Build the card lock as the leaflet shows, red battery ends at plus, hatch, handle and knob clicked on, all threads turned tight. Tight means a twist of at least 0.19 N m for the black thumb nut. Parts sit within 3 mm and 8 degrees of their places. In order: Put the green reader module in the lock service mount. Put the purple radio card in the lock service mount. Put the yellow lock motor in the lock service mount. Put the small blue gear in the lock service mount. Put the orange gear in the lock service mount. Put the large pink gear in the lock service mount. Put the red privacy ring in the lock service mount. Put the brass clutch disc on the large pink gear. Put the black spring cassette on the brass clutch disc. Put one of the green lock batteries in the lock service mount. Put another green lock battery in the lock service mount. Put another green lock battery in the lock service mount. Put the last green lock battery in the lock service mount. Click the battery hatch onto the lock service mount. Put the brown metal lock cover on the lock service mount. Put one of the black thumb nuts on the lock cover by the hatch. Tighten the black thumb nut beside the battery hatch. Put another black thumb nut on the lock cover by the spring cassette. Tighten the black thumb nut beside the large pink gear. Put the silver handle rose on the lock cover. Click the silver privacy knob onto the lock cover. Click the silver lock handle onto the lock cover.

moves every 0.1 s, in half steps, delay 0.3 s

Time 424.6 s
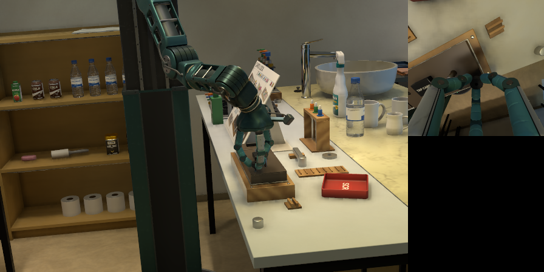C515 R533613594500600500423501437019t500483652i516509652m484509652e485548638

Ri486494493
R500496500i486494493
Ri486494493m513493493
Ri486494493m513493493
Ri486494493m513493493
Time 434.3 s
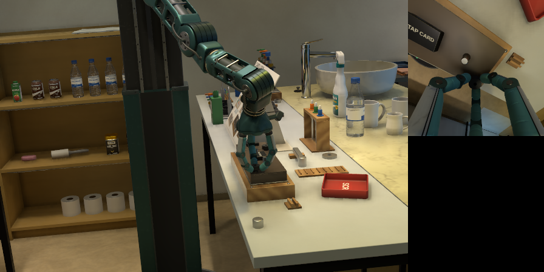C515 R532615594500600500510500400020t500480652i515509652m484509652e499531626

R500498500500526500500
R500500500500558500500
R499500498500590500500
R500498500500610500500
R498500501500616500500t500512495i484491491m519490490
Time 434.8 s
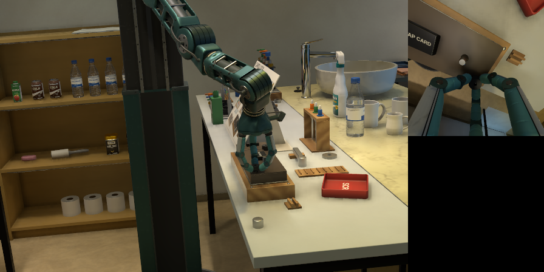C515 R532615594500600501497501400019t500481651i515508651m484509652e497533627

R498500501500618500500t500514493i482490489m521489488
R501498502500618500500t500516492i480489487m523487486
R501498502500618500500m523488486
R501498502498618501500
R501498502498616501500t500515493i480489488m523488486
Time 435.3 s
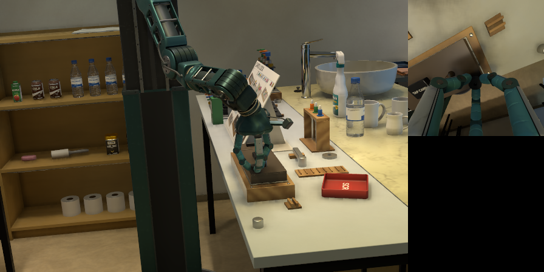C515 R532615594500600501416500446018t500482651i514508651m484509652e485548639

R501498502498614501500
R501498502498598501500t500508497i489494495m512493494
R504498502498572501500t500500499i499500500m501500500
R503496500t500499500i501500500m499500500
R503494500500494500500t500499499i501500499m499501499
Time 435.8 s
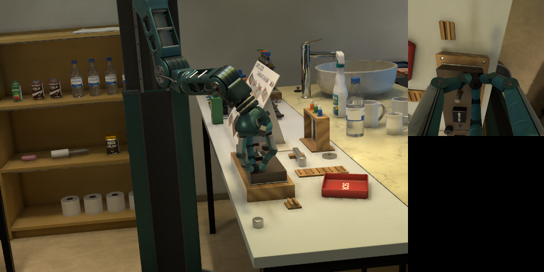C515 R532615594500600501410499543018t500482651i515508651m484509652e478557654

R502496499500452500500t500498500i500500499m498501500
R500498500500414500500t500497500i500500499m498501500
R499500498500390500500i501500499m498501500
R499500498500382500500t500499500
R500500497499382498500
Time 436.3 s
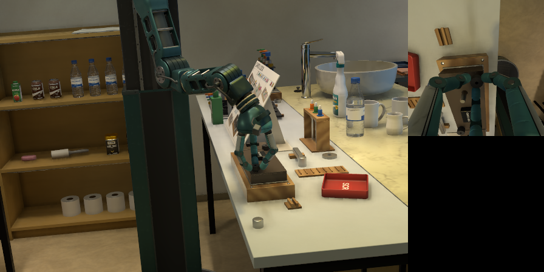C515 R532614594500600501410500544024t500479651i518510652m482510652e478557656

R502500499500382497500i501501500m498501500
R502498499502382499500t500499501i502501501
R502498499502382499500t500498501i502501501
R500500500500382500500t500503501i498499501m503498500
R500500500500382500500
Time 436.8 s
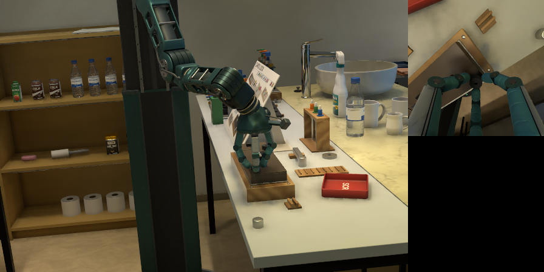C515 R532614594500600501416500446028t500478651i519511651m480512652e482551642

R501500502502398499500t500505500i496498500
R501502502502426499500t500500499i496498500m504498500
R500504500t500499500i496498500
R500504500500506500500t500503499i497498499m503498499
R500502500501550502500t500511496i489493494m511494494
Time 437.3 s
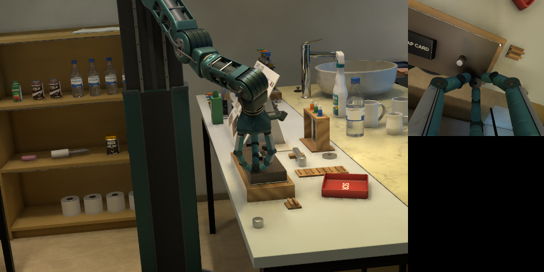C515 R532614594500600501497501400023t500480653i517510652m482510652e495536628

R498502501500586503500t500517492i481489488m519489488
R498502501498610501500t500518491i479488486m522488486
R498500501500616500500m521488487
R498500501500618500500
R500500503500618500500
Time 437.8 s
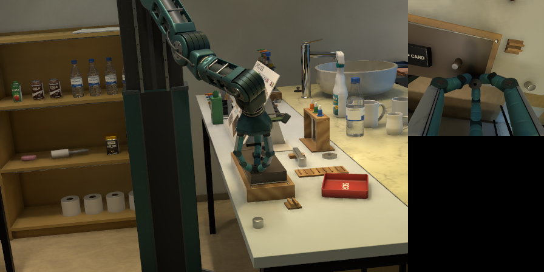C515 R532615594499600501465500406018t500482652i514508651m484509651e493538629

R500500503497618500500i480489488
R501500502498618501500
R502500503498618501500
R502500503498616501500
R504498502497600500500t500510496i488494494m512493494
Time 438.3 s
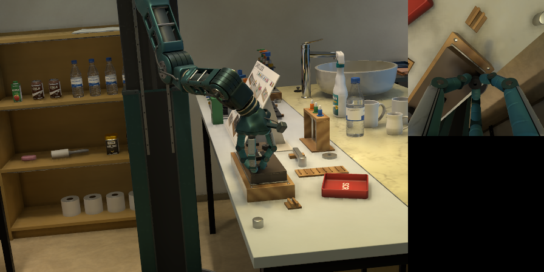C515 R532615594499600501402499482018t500482652i514508651m484509651e481552645

R504498499497574500500t500501500i499499500m501499500
R504498499497538500500t500499500i501500500m499500500
R504496499498498501500t500498500m499501500
R503494500498456501500t500498499i501500499m499501499
R502496499500418500500t500497500i501500499m498501500
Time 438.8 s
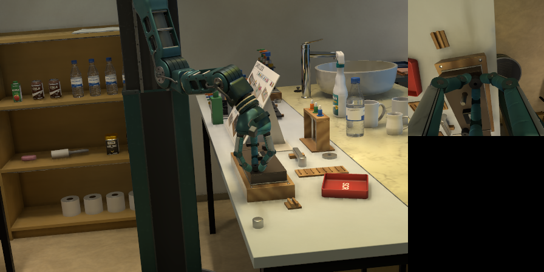C515 R532615594500600502421499561021t500481652i516509652m483510652e478558656

R499500498500394500500m498501500
R500500497500382497500i500500499
R500500497500380497500i502501500m498501500
R500498497500382497500
R502498499500382500500t500499500
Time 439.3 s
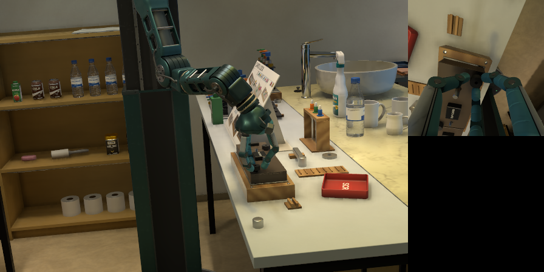C515 R532614595499600501400499508026t500477652i518510652m481511652e478556652

R502500499500382500500i502501500
R502500499502382499500t500504501i497498501m503498501
R500498500502382499500
R501500502502396499500t500505500m504498500
R500504503500424500500t500501499i495497500m505497500
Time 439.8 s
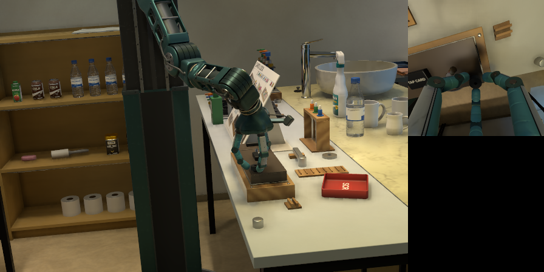C515 R532614594500600500444500417030t500476652i520512652m480512652e487546636

R500504500500454500500t500505498i495497498m505497498
Rt500511495i488493493m513493493
Rt500515493i485491490m516491490
Rt500514494
R500500500500500500500i486492492
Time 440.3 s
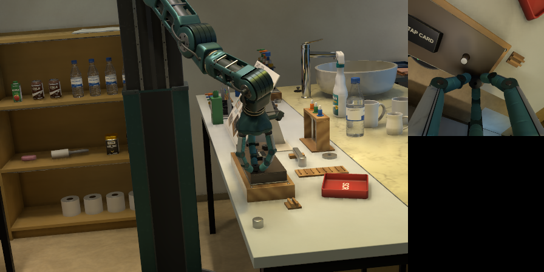C515 R532615594500600501509501400021t500481653i515509653m483510653e498532626

hold
hold
R500500500500516500500
R500500500500538500500
R500500500498572501500
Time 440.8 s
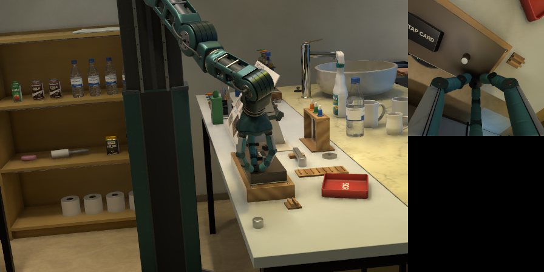C515 R532615594500600501509501400019t500481652i515508652m484509652e499531625

R500500500498598501500
R500500500500614500500i486491492m516490491
R500500500500618500500t500516492i484490490m518489489
R501500502500618500500t500518491i481489488m520488487
R501500502498618501500i480488488m521487487
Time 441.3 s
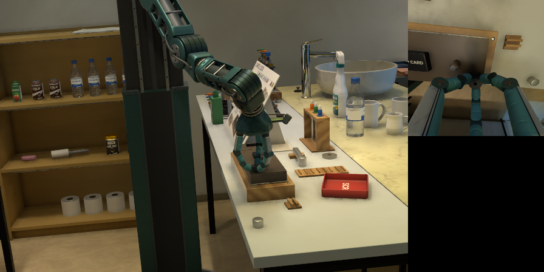C515 R532615594499600501456500410019t500481652i514508651m484509652e492540631

R501500502498618501500i481488488
R501500502498616501500
R501500502498614501500
R503500500498610501500t500515493i484490491m517489490
R503500500498588501500t500506498i494496497m507496497
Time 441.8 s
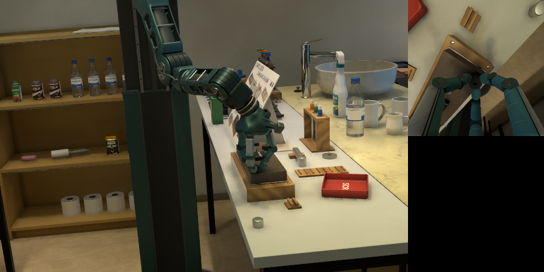C515 R532615594499600501400499493018t500482652i514508651m484509652e480553647

R504498499498558501500t500499500i501500500m499500500
R504498499498516501500t500499500
R503496498500478500500t500498500i501500500m499501500
R500496500500436500500t500497500i500500499m499501500
R499498498500402500500t500496500i501501499m497502500
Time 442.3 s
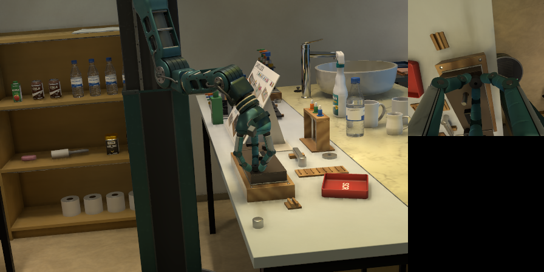C515 R532615594500600501422499562022t500481652i517510652m483510652e478558657

R499500498500384500500
R500498497500382500500i501501499
R500500497500382500500t500499500i502501500
R502500499502382499500m499501500
R502500499502382499500t500499500i502501501
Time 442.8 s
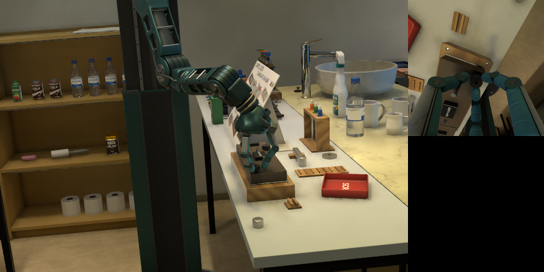C515 R532614594500600501400500497028t500476652i519511652m480511652e479555651

R500498500502382499500t500502500i500500501m502499500
R500498500502382499500t500505500i497498501m504498500
R500498500502384499500
R501502502502408499500t500505500i495497500m504497500
R501506502500442500500t500500499i495497500m504497500
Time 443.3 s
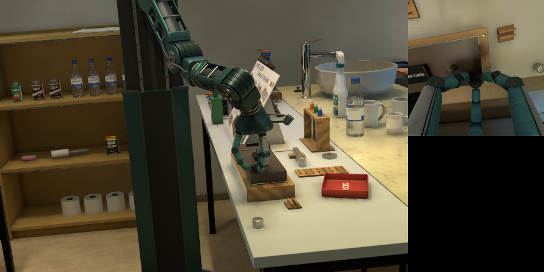C515 R532614594500600501452500412030t500477652i521512652m480512652e488544635

R500506500500484500500t500503498i497498498m503498498
R500502500500522500500t500508496i492495495m510494494
R500502500500566500500t500513495i486492492m516491491
R500500500498598501500t500513495i486492492m516490491
R500500500498614501500i486492492m517490491
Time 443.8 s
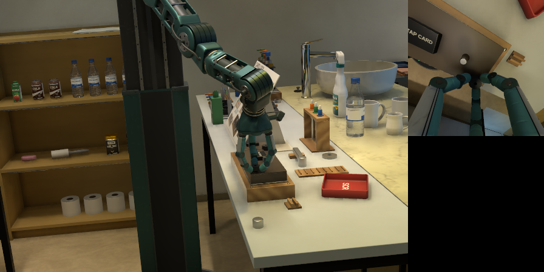C515 R532615594500600501503501400021t500480652i516509652m483510653e498532626

R500500500500616500500t500515493i484491490m519489489
R500500500500618500500t500516492i482489489m521488487
R500500500500618500500t500517492i481489488m522487486
R501500502498618501500m522487486
R501500502498618501500
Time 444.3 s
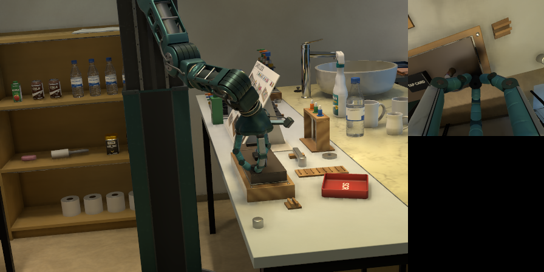C515 R532615594499600501425500434019t500482652i514508651m484509652e487546636

R501500502498616501500
R503500500498612501500t500514493i483491490m519489489
R503498500498590501500t500506497i493496496m508495496
R503498500499560498500t500499500i501500500m499500500
R502496499499520498500t500499500
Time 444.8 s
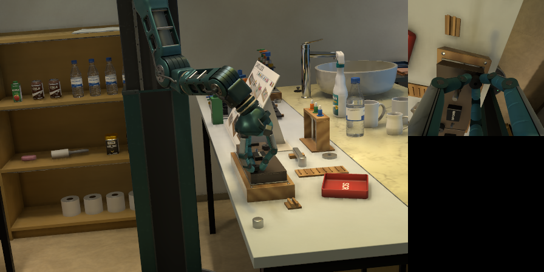C515 R532615594499600501405499531018t500482652i514508651m484509652e478556652

R502494499498484501500t500498500i501500500m499501500
R502496499500440503500t500498500i501500499m499501499
R500498500501406502500t500497500i502501499m497501499
R499500498502386499500
R499500498502382499500
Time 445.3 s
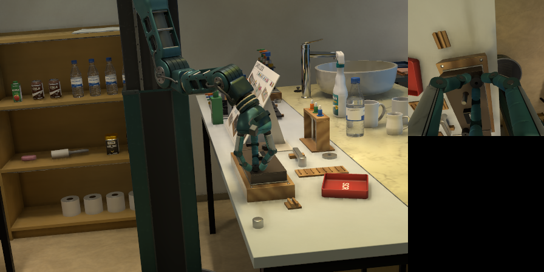C515 R532614594500600500416500554024t500480652i518510652m482511652e477558657

R500500497500380497500t500499500i502501500
R502500499500382497500t500498501i502501501m499500501
R502500499502382499500i502501501
R500500500500382500500t500501501i501500501
R500498500500382500500t500505500i497498500m504498500
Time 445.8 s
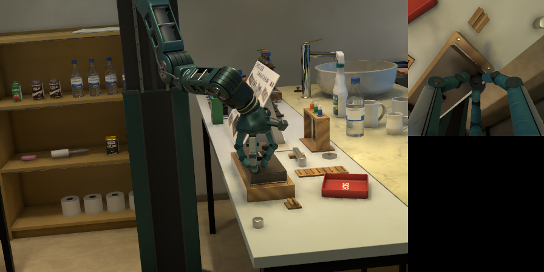C515 R532614594500600501409500458029t500477652i520511651m479512652e481552645

R500500500502384499500t500506500i496498500
R503500500502406499500t500506500i496498500m504498500
R501504502500436500500t500501499i496498500m504498500
R498506501500468500500t500500499i496498500m501500500
R497504500500488500500t500505498i497499499m504498498
